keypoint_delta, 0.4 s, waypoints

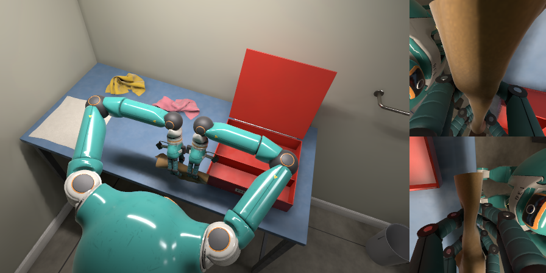R 20 910 495, -11 94 -32, -32 -34 -89, 4, tips 0 -24 144, 12 -3 145, -12 -2 146. L -44 937 522, 9 91 -40, 40 34 85, 0, tips 0 9 143, 12 -2 145, -12 -5 146. Base. Camera 1053, 6 79 61, 100 -7 0

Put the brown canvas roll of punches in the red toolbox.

R501500499498499497501502505t500508497i500493496m500492496 L501498500501502504498500496t500490496i500508496m500510495 B500436501
